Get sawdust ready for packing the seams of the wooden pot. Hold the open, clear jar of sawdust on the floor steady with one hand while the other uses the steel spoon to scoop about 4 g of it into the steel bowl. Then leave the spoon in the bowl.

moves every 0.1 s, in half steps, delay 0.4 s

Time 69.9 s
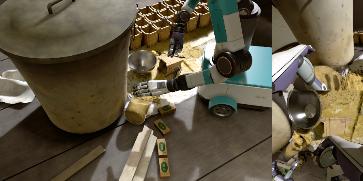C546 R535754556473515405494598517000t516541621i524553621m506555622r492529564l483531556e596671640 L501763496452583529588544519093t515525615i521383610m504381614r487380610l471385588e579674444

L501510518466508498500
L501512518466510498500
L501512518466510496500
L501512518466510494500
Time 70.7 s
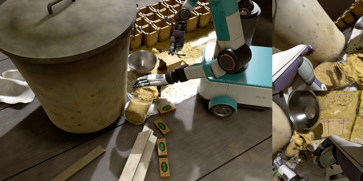C546 R536753558473514405494598516000t516541621i524553621m506555622r492529564l483531556e596669643 L501768502455588488589543484093t515524615i521383610m504380614r487380610l471385588e585680458

L498502504490504499500
L498500504
hold
hold
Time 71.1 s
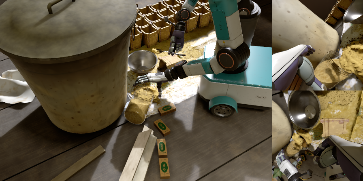C546 R536753558474514405493598516000t516541621i524553621m506555622r492529564l483531556e596669643 L502770504457586473589535470093t515524615i521383610m504380614r487380610l471385588e585682464

hold
hold
hold
R502498496
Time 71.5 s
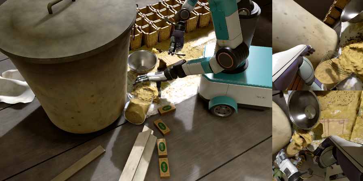C546 R536753558473514405494598516000t516541621i524553621m506555622r492529564l483531556e596669643 L501771505456585471588534468093t515524615i521383610m504380614r487380610l471385588e585683466

L504498498
L502498498
hold
hold
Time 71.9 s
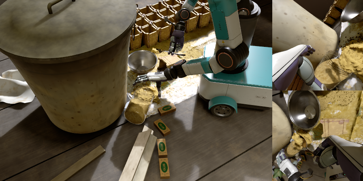C546 R536753558473514405494598516000t516541621i524553621m506555622r492529564l483531556e596669643 L501771505456585471588534468093t515524615i521383610m504380614r487380610l471385588e585683466

hold
hold
hold
hold
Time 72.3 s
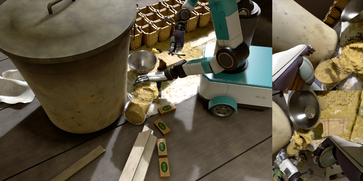C546 R536752558473514405494598516000t516541621i524553621m506555622r492529564l483531556e596669643 L502771505456585471588534468093t515524615i521383610m504380614r487380610l471385588e585682465

hold
hold
hold
L500500500
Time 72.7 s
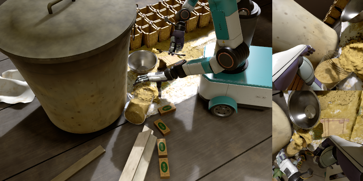C546 R536753558473514405494598516000t516541621i524553621m506555622r492529564l483531556e596669643 L501771505456585471588534468093t515524615i521383610m504380614r487380610l471385588e585682465

R500498500
hold
hold
hold
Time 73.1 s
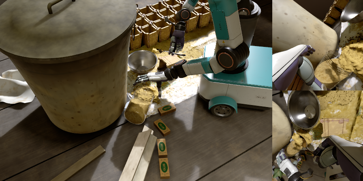C546 R536752558473514405494598516000t516541621i524553621m506555622r492529564l483531556e596669643 L502771505456585471588534468093t515524615i521383610m504380614r487380610l471385588e585682465

R500500500
hold
hold
hold
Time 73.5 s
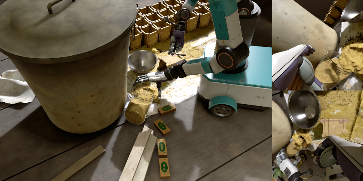C546 R536752558473514405494598516000t516541621i524553621m506555622r492529564l483531556e596669643 L501771505456585471588534468093t515524615i521383610m504380614r487380610l471385588e585682465

hold
hold
hold
hold
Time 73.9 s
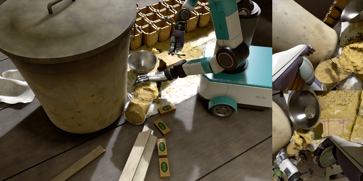C546 R536752558473514405494598516000t516541621i524553621m506555622r492529564l483531556e596669643 L501771505456585471588534468093t515524615i521383610m504380614r487380610l471385588e585682465

hold
hold
hold
hold
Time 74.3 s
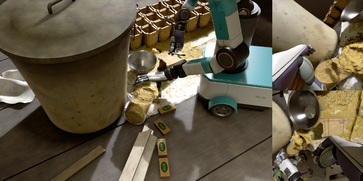C546 R536752558473514405494598516000t516541621i524553621m506555622r492529564l483531556e596669643 L502771505456585471588534468093t515524615i521383610m504380614r487380610l471385588e585682465

hold
L500498500
hold
hold
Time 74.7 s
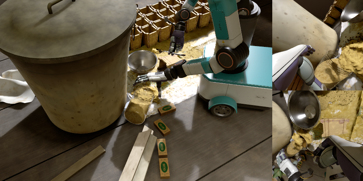C546 R536753558473514405494598516000t516541621i524553621m506555622r492529564l483531556e596669643 L501771505456585471588534468093t515524615i521383610m504380614r487380610l471385588e585682465

hold
hold
hold
hold
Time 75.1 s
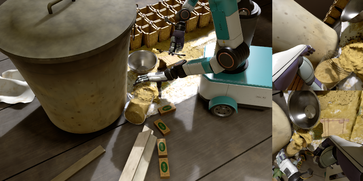C546 R536752558473514405494598516000t516541621i524553621m506555622r492529564l483531556e596669643 L502771505456585471588534468093t515524615i521383610m504380614r487380610l471385588e585682465

hold
L500500500
hold
hold
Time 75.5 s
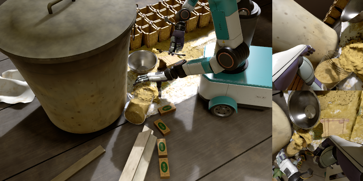C546 R536752558473514405494598516000t516541621i524553621m506555622r492529564l483531556e596669643 L502771505456585471588534468093t515524615i521383610m504380614r487380610l471385588e585682465

hold
hold
hold
hold
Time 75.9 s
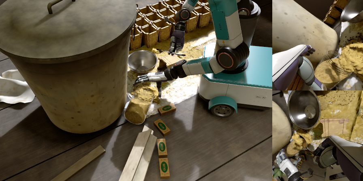C546 R536752558473514405494598516000t516541621i524553621m506555622r492529564l483531556e596669643 L502771505456585471588534468093t515524615i521383610m504380614r487380610l471385588e585682465

hold
hold
hold
hold
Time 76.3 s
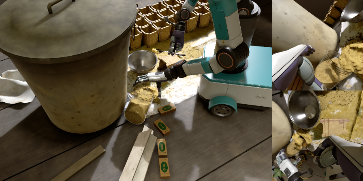C546 R536753558473514405494598516000t516541621i524553621m506555622r492529564l483531556e596669643 L501771505456585471588534468093t515524615i521383610m504380614r487380610l471385588e585682465

hold
hold
hold
hold
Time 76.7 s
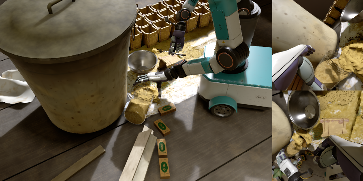C546 R536752558473514405494598516000t516541621i524553621m506555622r492529564l483531556e596669643 L502771505456585471588534468093t515524615i521383610m504380614r487380610l471385588e585682465

hold
R500498500
hold
hold
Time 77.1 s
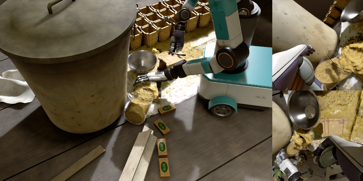C546 R536752558473514405494598516000t516541621i524553621m506555622r492529564l483531556e596669643 L502771505456585471588534468093t515524615i521383610m504380614r487380610l471385588e585682465

hold
hold
hold
hold
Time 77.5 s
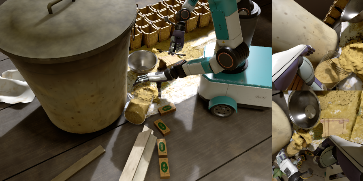C546 R536752558473514405494598516000t516541621i524553621m506555622r492529564l483531556e596669643 L502771505456585471588534468093t515524615i521383610m504380614r487380610l471385588e585682465

hold
hold
hold
L500498500
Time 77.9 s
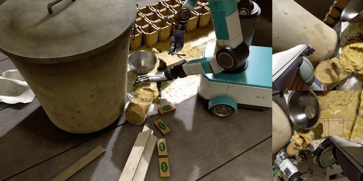C546 R536752558473514405494598516000t516541621i524553621m506555622r492529564l483531556e596669643 L502771505456585471588534468093t515524615i521383610m504380614r487380610l471385588e585682465

R500500500
hold
hold
hold
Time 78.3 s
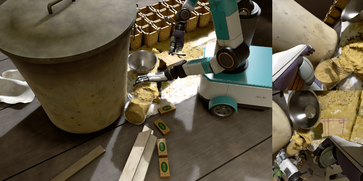C546 R536752558474514405493598516000t516541621i524553621m506555622r492529564l483531556e596669643 L502771504456585471588534468093t515524615i521383610m504380614r487380610l471385588e585682465

hold
L494516498
L488534495
L483544491
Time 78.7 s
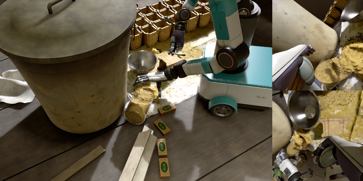C546 R536752558473514405494598516000t516541621i524553621m506555622r492529564l483531556e596669643 L501771505456585471588534468093t515524615i521383610m504380614r487380610l471385588e585682465

L483548493500498500500
L484544495
L484538497
L488532499
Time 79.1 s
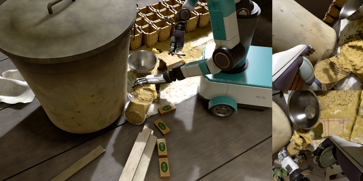C546 R536752558473514405494598516000t516541621i524553621m506555622r492529564l483531556e596669643 L499776504456585471588534468093t515524615i521383610m504380614r487380610l471385588e582684467

L492524501
L494512500
L498502500
R500498500
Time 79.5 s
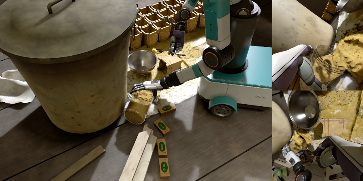C546 R536752558473514405494598516000t516541621i524553621m506555622r492529564l483531556e596669643 L496785503456585470588535469093t515524615i521383610m504380614r487380610l471385588e573687472

hold
L500500500
hold
hold
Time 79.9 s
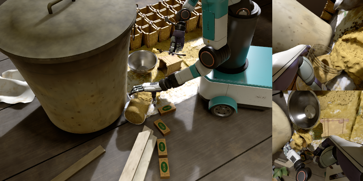C546 R536752558473514405494598516000t516541621i524553621m506555622r492529564l483531556e596669643 L495787503456585470588535469093t515524615i521383610m504380614r487380610l471385588e570688474

L500498500
hold
hold
hold
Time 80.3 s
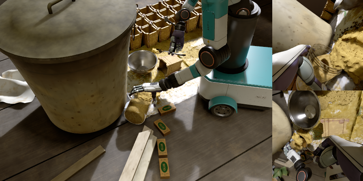C546 R536752558473514405494598516000t516541621i524553621m506555622r492529564l483531556e596669643 L495788503457585470589534469093t515524615i521383610m504380614r487380610l471385588e570688474

hold
hold
hold
Lt500498500i500502501m500502501r500501501
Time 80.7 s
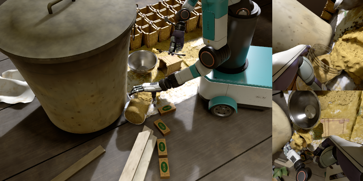C546 R536752558473514405494598516000t516541621i524553621m506555622r492529564l483531556e596669643 L495788503457585470589534469093t515524615i521383610m504380614r487380610l471385588e570688474

Lt500494502i500506504m500506504r500505503l500503503
L498498500t500491504i500509506m500509506r500508505l500507506
Rt501512495m500497499 Lt501490505i500510506m500510506r500510506l500509507
L500500500t500491505i500504503m500510505r500510506l500510507
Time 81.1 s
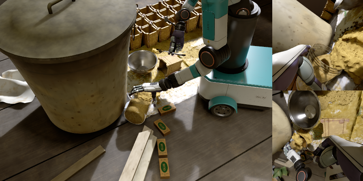C546 R536752558473514405494598516000t516541621i524553621m506555622r492529564l483531556e596669643 L495788503457585470589534469093t515524615i521383610m504380614r487380610l471385588e570688474

Lt500496502i500497498m500511503r500510504l501509506
Lt501506497i500501500m500501500r500506502l501505503
Lt501504497i500507503m500498499r500502501
L502500500t501498500i500508504m500501500r500501501
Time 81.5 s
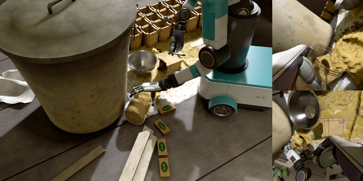C546 R536752558473514405494598516000t516541621i524553621m506555622r492529564l483531556e596669643 L495787503456585470589534469093t515515619i521391616m504391620r487390616l471393595e570688474

Lt500493502i500508503r500502501
hold
Lt500491502i500510504m500505502l500502502
Li500510504l500503502
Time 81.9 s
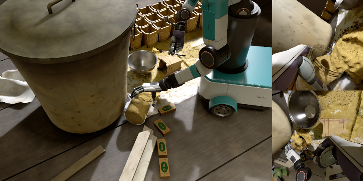C546 R536752558474514405494598516000t516541621i524553621m507555622r492529564l483531556e596669643 L495787503456585470589534469093t515518618i521391616m504393621r487396619l472400599e570688474

hold
L496502502t500492501
hold
L498500498
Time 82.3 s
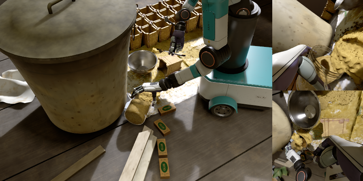C546 R536752558473514405494598516000t516541621i524553621m507555622r492529564l483531556e596669643 L495787503457585470589535469093t515514620i521393618m504395622r487397620l472400599e571688474

hold
L500502500
hold
hold
